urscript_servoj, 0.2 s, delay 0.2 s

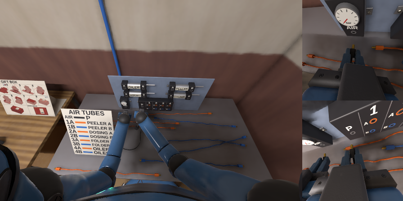R joints -37 20 70 -19 -53 49, 604 111 851, 64 16 -75, 0 -98 -21, 16. L joints -4 4 86 -21 -52 5, 604 240 825, 64 23 -73, 0 -95 -31, 16. Torso joints 718. Base. Camera 106 3 1638, 62 3 -78, 4 -100 0
servoj([-0.6527, 0.3568, 1.2151, -0.3396, -0.9171, 0.8507]) # right
rq_move(210) # right
servoj([-0.0733, 0.0745, 1.5050, -0.3642, -0.9059, 0.0849]) # left
rq_move(210) # left
set_torso([0.718])
set_base([0.000, 0.000, 0.0000])

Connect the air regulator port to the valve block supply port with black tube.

servoj([-0.6011, 0.4161, 1.1250, -0.3093, -0.8728, 0.7890]) # right
rq_move(255) # right
servoj([-0.0620, 0.1575, 1.4198, -0.3623, -0.9060, 0.0701]) # left
rq_move(255) # left
set_base([0.000, 0.000, -0.0002])
